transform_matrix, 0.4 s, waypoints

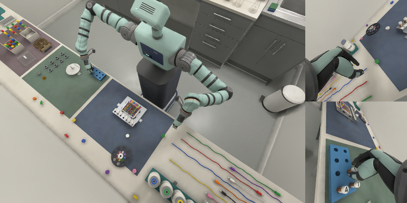R 395 -422 50, 0 0 -100, 70 71 0, 21, tips 12 23 105, 20 56 105, 6 56 106. L 402 398 191, 0 0 -100, -100 -9 0, 7, tips 13 -25 104, 13 -53 106, 6 -37 62. Base. Camera 629 411 1012, -30 -24 -92, -59 81 -2
right matrix: -0.712 0.702 -0.003 0.395 0.702 0.712 -0.001 -0.422 0.001 -0.003 -1.000 0.050; gripper: 0.021; thumb: 0.012 0.023 0.105; index: 0.020 0.056 0.105; middle: 0.006 0.056 0.106
left matrix: 0.085 -0.996 0.001 0.402 -0.996 -0.085 -0.004 0.398 0.004 -0.001 -1.000 0.191; gripper: 0.007; thumb: 0.013 -0.025 0.104; index: 0.013 -0.053 0.106; middle: 0.006 -0.037 0.062
base: 0.000 0.000 0.000

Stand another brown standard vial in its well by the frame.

right matrix: -0.712 0.702 -0.003 0.395 0.703 0.712 -0.001 -0.422 0.001 -0.003 -1.000 0.050; gripper: 0.004; thumb: 0.013 0.032 0.105; index: 0.020 0.048 0.105; middle: 0.006 0.046 0.106
left index: 0.012 -0.053 0.105; middle: 0.006 -0.037 0.063
